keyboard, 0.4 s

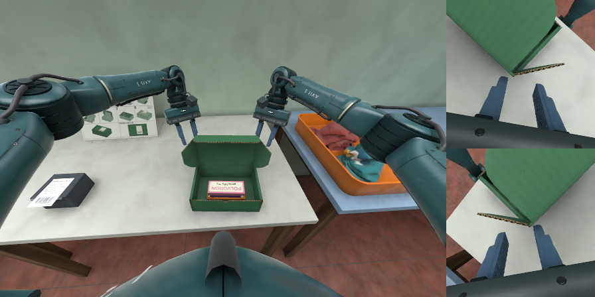R 145 336 425, -20 93 -29, -83 0 56, 36. L -121 335 432, 19 93 -31, -86 0 -51, 36. Base. Head 0 41. Camera 544, 0 66 75, 100 0 0

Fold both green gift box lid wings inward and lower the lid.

R> a13 s2 L> d13 s5
